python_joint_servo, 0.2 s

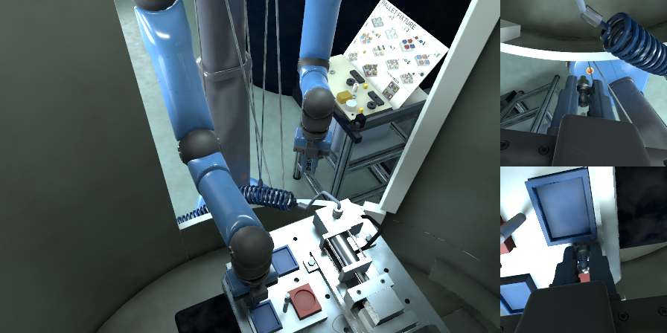R joints 2 30 79 0 -108 0, 604 -231 415, 0 0 -100, -2 -100 0, 16. L joints -30 -11 128 0 -112 -6, 329 71 396, 8 -4 -100, -59 -81 -1, 16. Torso joints 806. Base. Camera 894 -363 1252, -58 26 -78, 41 91 0
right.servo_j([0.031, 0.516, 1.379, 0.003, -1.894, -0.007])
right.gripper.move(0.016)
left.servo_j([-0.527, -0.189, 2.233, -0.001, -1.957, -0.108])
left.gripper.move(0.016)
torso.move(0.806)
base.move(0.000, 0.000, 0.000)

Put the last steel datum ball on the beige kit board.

right.servo_j([0.030, 0.517, 1.397, 0.002, -1.913, -0.006])
right.gripper.move(0.008)
left.servo_j([-0.528, -0.189, 2.234, -0.001, -1.958, -0.108])
left.gripper.move(0.008)
